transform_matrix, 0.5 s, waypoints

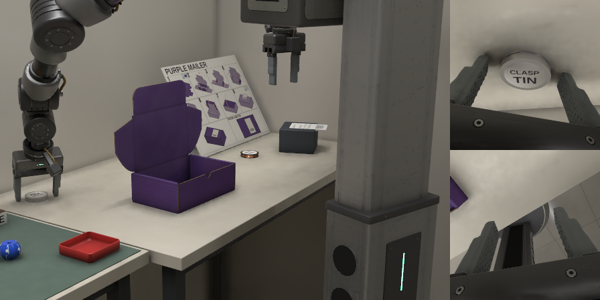R 381 -170 270, 0 0 -100, 0 -100 0, 64. L 587 446 16, 37 -7 -92, 18 98 0, 80. Base. Camera -968 1044 540, 77 -58 -25, -60 -80 0
right matrix: 1.000 0.002 0.001 0.381 0.002 -1.000 0.000 -0.170 0.001 0.000 -1.000 0.270; gripper: 0.064
left matrix: -0.910 0.179 0.375 0.587 0.165 0.984 -0.069 0.446 -0.381 -0.001 -0.925 0.016; gripper: 0.080
base: 0.000 0.000 0.000

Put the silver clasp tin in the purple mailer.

right matrix: 1.000 0.002 0.002 0.380 0.002 -1.000 0.000 -0.170 0.002 0.000 -1.000 0.270
left matrix: -0.914 0.183 0.363 0.587 0.169 0.983 -0.072 0.447 -0.370 -0.005 -0.929 0.016; gripper: 0.052
